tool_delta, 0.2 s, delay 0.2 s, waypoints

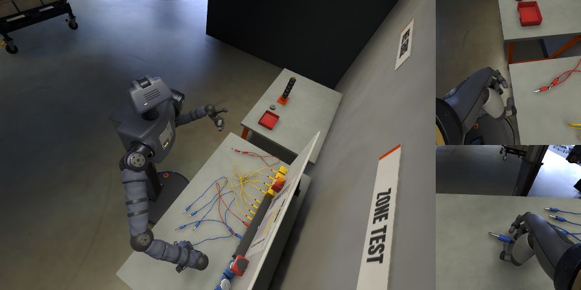R -87 1290 138, -36 91 -19, -46 0 89, 14, tips 18 26 107, 17 68 108, 7 44 74, -9 40 66, -21 39 59. L 163 1173 947, 30 79 -53, -34 -43 -83, 14, tips 17 -27 107, 17 -67 108, 6 -44 74, -10 -40 66, -21 -39 59. Base. Camera 1311, 9 82 57, 99 -11 0

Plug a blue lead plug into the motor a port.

R496503515498500502499t500499500i500500500m500500500r500500500l500500500 L500500500500500500499t500500499i500500501m500500500r500500500l500500499 B500500499
